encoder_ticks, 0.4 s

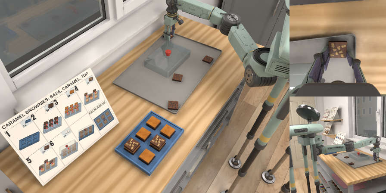R joints 59 97 -88 55 -85 95 -168, 797 -346 24, 0 0 -100, -27 -96 0, 49. Torso joints 608. Base. Camera 340 1008 989, 29 -61 -74, -90 -43 0
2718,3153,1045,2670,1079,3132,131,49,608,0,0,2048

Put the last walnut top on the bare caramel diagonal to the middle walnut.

2708,3185,1059,2647,1094,3165,122,46,608,0,0,2048
